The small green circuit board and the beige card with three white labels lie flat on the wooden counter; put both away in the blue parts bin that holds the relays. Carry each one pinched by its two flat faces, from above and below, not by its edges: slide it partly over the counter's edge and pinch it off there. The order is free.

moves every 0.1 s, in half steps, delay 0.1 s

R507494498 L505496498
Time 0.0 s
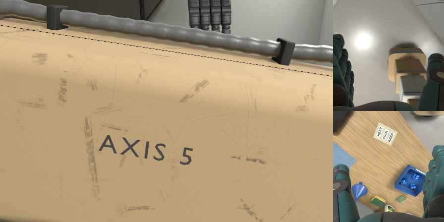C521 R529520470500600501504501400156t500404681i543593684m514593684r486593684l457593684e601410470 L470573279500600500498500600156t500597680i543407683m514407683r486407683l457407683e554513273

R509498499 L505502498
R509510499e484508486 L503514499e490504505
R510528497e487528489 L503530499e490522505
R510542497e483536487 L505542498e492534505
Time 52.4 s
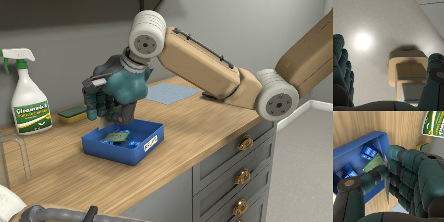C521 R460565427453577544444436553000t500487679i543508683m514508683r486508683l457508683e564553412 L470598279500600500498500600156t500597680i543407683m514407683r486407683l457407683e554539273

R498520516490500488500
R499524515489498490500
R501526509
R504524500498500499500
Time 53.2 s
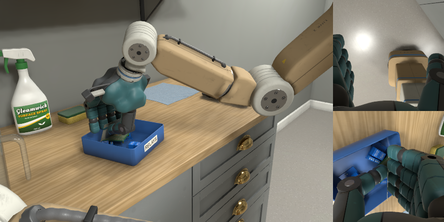C521 R460575429460584537439445557000t500486679i543508683m514508683r486508683l457508683e563552417 L470598279500600500498500600156t500597680i543407683m514407683r486407683l457407683e554539273

R508508495
hold
hold
hold
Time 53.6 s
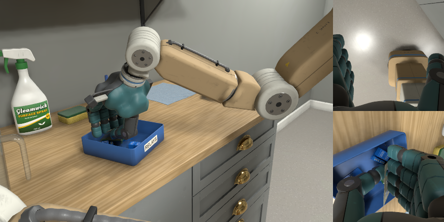C521 R461577428460584538439445557000t500485680i543508683m514508683r486508683l457508683e565554415 L470598279500600500498500600156t500597680i543407683m514407683r486407683l457407683e554539273

hold
hold
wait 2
R505498498t500503499i500499499m500498499r500499499l500499499
R508498496t500499500i500501500m500501500r500501500l500501500
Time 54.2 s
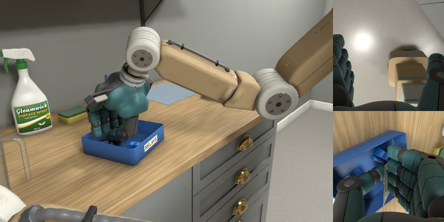C521 R461577428460584538439445557000t500485680i543508683m514508683r486508683l457508683e565554415 L470598279500600500498500600156t500597680i543407683m514407683r486407683l457407683e554539273

R508498496
R506496496t500498500i500502500m500502500r500502500l500502500
R506496496t500498500i500502500m500502500r500502500l500502500
R508496495t500496500i500504500m500504500r500504500l500504500
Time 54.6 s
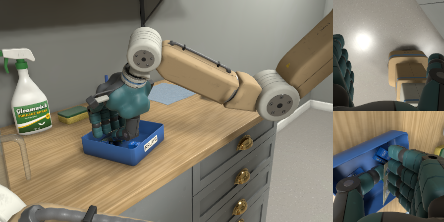C521 R462578427460584537439445557001t500483680i543510683m514510683r486510683l457510683e565554415 L470598279500600500498500600156t500597680i543407683m514407683r486407683l457407683e554539273

R511494493t500489500i500511500m500511500r500511500l500511500
R514492490t500485500i500515500m500515500r500515500l500515500
R516490487t500481500i500515500m500515500r500515500l500515500
R517488487t500480500i500517500m500517500r500517500l500517500
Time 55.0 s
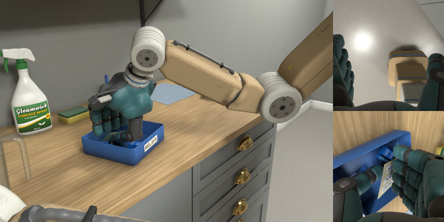C521 R464577425460584537439445557022t500474680i543522683m514521683r486522683l457522683e567555414 L470598279500600500498500600156t500597680i543407683m514407683r486407683l457407683e554539273

R516484487t500483500i500517500m500517500r500517500l500517500
R515478488t500489500
R515460488i500508500m500508500r500508500l500508500
R516444487
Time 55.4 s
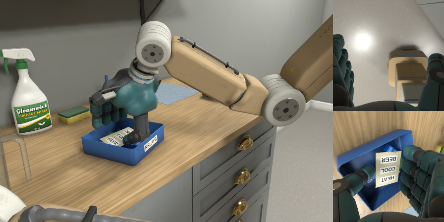C521 R468574423460584537439445557055t500458680i543539683m514539683r486539683l457539683e568557412 L470598279500600500498500600156t500597680i543407683m514407683r486407683l457407683e554539273

R529436474505500504500
R544438461509500510500
R554450452511500510500
R551462455511502510500
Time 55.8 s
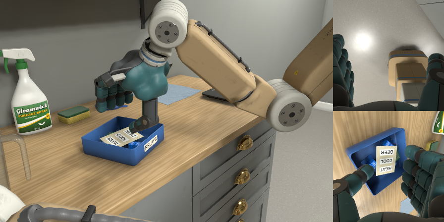C521 R474561416455580540441440554059t500456680i543541683m514541683r486541683l457541683e568557406 L470598279500600500498500600156t500597680i543407683m514407683r486407683l457407683e554539273

R540474466510502508500
R527484478507500505500
R514494490504500501500
hold
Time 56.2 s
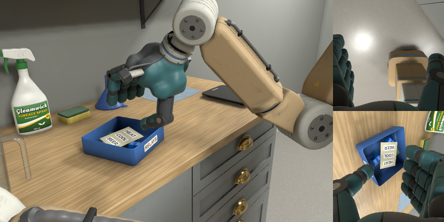C521 R482556409451575545445434551059t500456680i543541683m514541683r486541683l457541683e576561391 L470598278500600500498500600156t500597680i543407683m514407683r486407683l457407683e554539273

R502498501
hold
hold
hold
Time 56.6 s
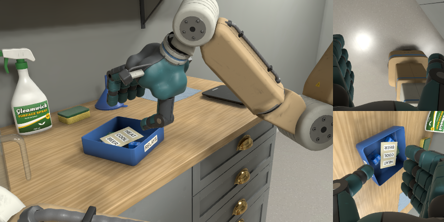C521 R482557409452575545445434551059t500456680i543541683m514541683r486541683l457541683e576561389 L470598279500600500498500600156t500597680i543407683m514407683r486407683l457407683e554539273

hold
hold
hold
hold
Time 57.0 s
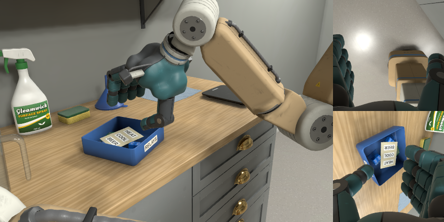C521 R482557409452575545445434551059t500456680i543541683m514541683r486541683l457541683e576561389 L470598278500600500498500600156t500597680i543407683m514407683r486407683l457407683e554539273

hold
hold
hold
hold
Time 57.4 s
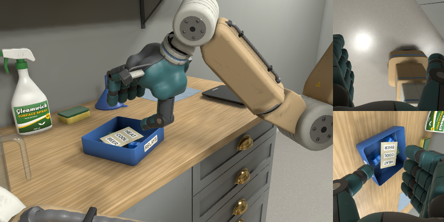C521 R482557409452575545445434551059t500456680i543541683m514541683r486541683l457541683e576561389 L470598278500600500498500600156t500597680i543407683m514407683r486407683l457407683e554539273

done
